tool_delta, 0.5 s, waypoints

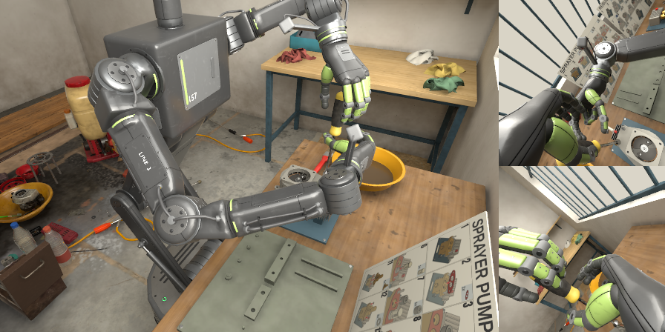R 204 390 635, -26 10 96, 96 12 24, 50, tips 15 15 125, 23 79 125, 6 79 125, -10 40 66, -21 39 59. L 185 326 640, -1 100 0, -44 0 90, 58, tips 15 -10 124, 21 -83 125, 4 -83 126, -13 -84 122, -27 -86 109. Base. Camera 1476, -1 60 80, 100 2 0

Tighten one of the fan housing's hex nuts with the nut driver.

R501507519500494506501t500500500i500500500m500500500r500500500l501500499 L500500500500500500501t500500500i500500500m500500500r500500500l500500500 B500500500
